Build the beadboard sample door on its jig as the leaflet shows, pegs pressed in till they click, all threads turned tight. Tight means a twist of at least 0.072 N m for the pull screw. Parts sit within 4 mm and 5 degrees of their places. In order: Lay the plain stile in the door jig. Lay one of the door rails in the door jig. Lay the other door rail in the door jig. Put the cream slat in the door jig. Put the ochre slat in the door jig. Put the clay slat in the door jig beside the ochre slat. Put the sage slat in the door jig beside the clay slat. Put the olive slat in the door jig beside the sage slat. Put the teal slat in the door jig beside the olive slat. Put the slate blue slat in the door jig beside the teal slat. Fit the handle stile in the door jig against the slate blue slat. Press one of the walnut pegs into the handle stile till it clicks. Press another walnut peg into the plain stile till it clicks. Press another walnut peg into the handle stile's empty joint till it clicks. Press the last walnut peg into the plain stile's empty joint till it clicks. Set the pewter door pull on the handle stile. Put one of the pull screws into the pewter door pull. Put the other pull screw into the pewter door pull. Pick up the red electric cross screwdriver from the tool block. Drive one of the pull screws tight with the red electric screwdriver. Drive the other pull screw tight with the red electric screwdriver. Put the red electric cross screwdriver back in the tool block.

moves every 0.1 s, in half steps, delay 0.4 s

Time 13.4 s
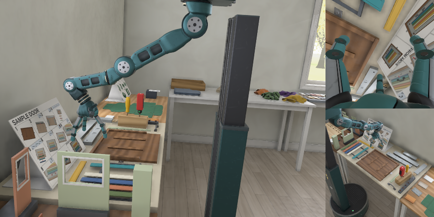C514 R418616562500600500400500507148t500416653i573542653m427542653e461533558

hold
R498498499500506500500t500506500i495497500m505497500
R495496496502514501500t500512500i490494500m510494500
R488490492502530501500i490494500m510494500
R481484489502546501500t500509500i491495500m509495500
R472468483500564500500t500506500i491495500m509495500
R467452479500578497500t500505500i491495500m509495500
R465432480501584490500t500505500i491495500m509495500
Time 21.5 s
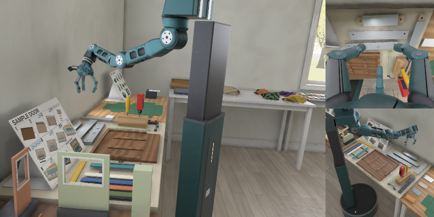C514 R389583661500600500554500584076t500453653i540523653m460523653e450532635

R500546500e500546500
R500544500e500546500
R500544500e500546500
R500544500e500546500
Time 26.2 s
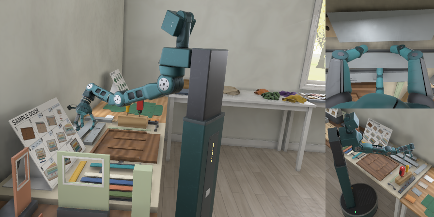C514 R387641659500600500553500585066t500459653i531518653m460523653e450586635

Ri490494497
hold
hold
R500498500
R500494500
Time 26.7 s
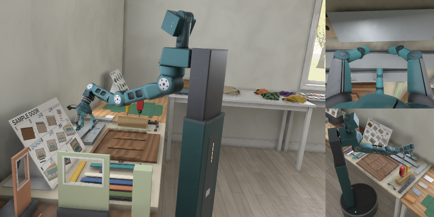C514 R387641659500600500553500585058t500465652i528516652m461523652e450586635

R500486500
R500480500
R500476500
R500474500
R500478500
R500484500
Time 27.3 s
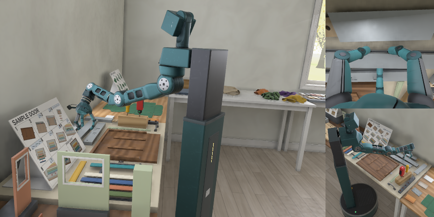C514 R387640659500600500553500585058t500465652i528516652m461523652e450586635

hold
hold
R501498498
hold
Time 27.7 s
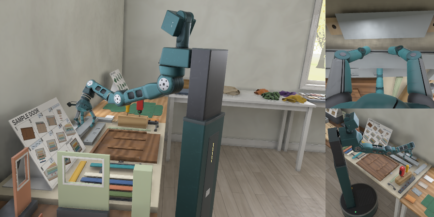C514 R387636659500600500553500585058t500466651i528516652m461523652e449585635

hold
R500498500
R500494500
R500486500e499484502
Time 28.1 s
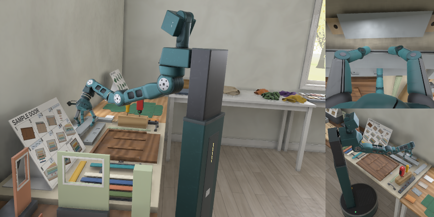C514 R387635659500600500553500585058t500466651i528516652m461523652e449585635

R500476500e499472502
R500466500e499464502
R501460498e500460500
R501450498e499454502
R500444500e499448502
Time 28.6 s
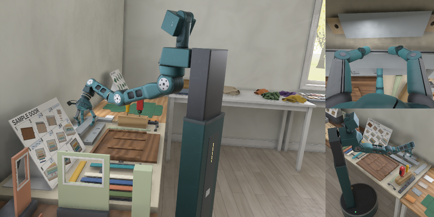C514 R387634659500600500553500585058t500466651i528516652m461523652e449584635

R500442500e499448502
R500444500e499450502
R501450498e499452502
R501454498e500452500
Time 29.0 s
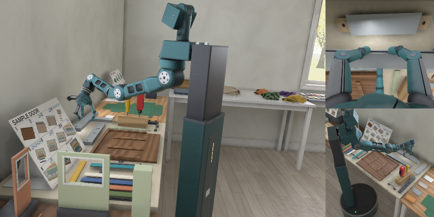C514 R387625659500600500553500585058t500466651i528516652m461523652e449576635

R500452500e500452500
R500452500e499452502
R500452500e499452502
R501454498e500452500
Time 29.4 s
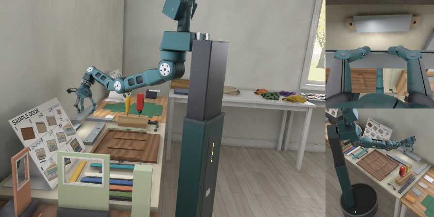C514 R387614659500600500553500585058t500466651i528516652m461523652e449566635

R501452498e500452500
R501450498e500452500
R500450500e499450502
R500452500e499450502
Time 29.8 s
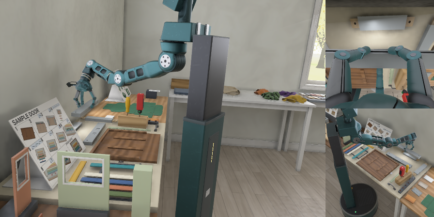C514 R387605659500600500553500585058t500466651i528516652m461523652e449556635

R502454501e499452502
R502450501e499452502
R500452500e499452502
R500452500e497452500
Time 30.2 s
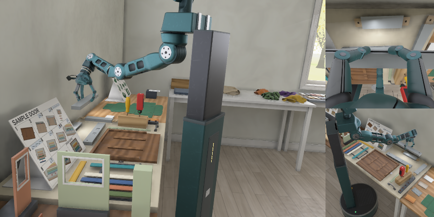C514 R387595659500600500553500585058t500466651i528516652m461523652e449546635

R501454498e500454500
R501452498e500452500
R501452498e500452500
R500452500e499450502
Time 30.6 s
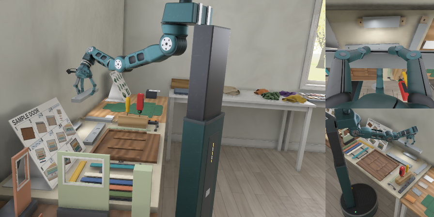C514 R387585659500600500553500585058t500466651i528516652m461523652e449536635

R500456500e500452500
R500462500e500454500
R501472498e500466500
R501482498
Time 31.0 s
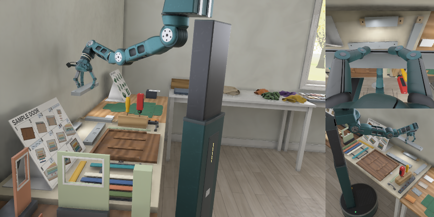C514 R387575659500600500553500585058t500466651i528516652m461523652e449527635

hold
hold
hold
hold
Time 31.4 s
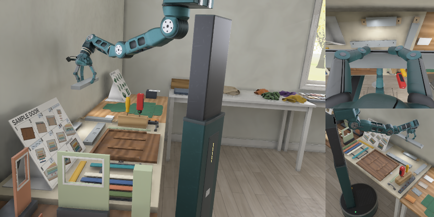C514 R387568659500600500553500585058t500466651i528516652m461523652e449518635

hold
R504504498500492500500
R508514497500484500500
R515532492500470500500
R519546487502458501500
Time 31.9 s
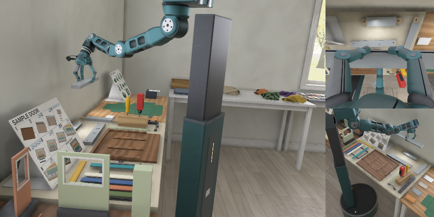C514 R387567659500600500553500585058t500466651i528516652m461523652e449518635

R526562483503444500500
R529570483504436501500
R533574481504432501500
R533574481503432503500
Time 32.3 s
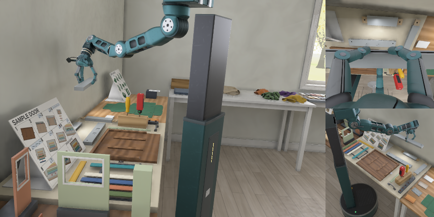C514 R389570658499600500543500590058t500466651i528516652m461523652e449518635

R533572481506432502500
R531568482506432502500
R533566481507432501500
R531562482506432500500
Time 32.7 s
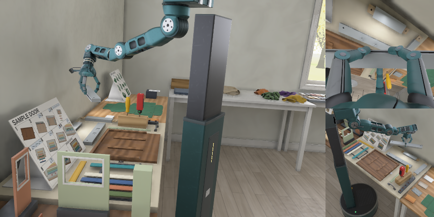C514 R394585655498600502501498600058t500466651i527516652m461523652e449520633

R534560482504430498500
R533554484503430497500
R534550482501432496500
R533546481500432494500
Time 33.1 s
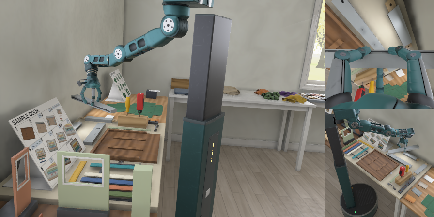C514 R401600651495600504454494589058t500466651i527516652m461523652e449524629

R533542481500432494500
R533540481498432496500
R537536476497432495500
R538534475495432496500
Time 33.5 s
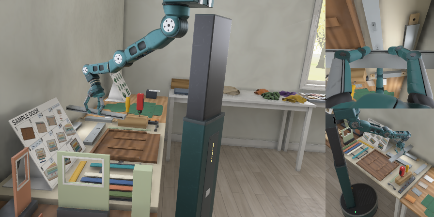C514 R408612647494600503417494556058t500466651i527516652m461523652e450530624

R540530469496432499500
R546528463497432500500
R549522450499432502500
R551518438499432502500
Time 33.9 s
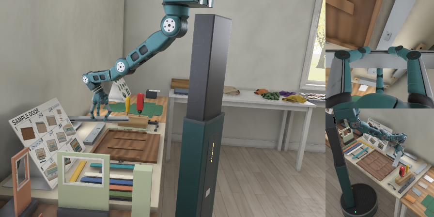C514 R415621643497600499401497510058t500466651i527516652m461523652e455540617

R550518424502434501500
R547520413503434503500
R538520411504442501500
R529518419506452500500
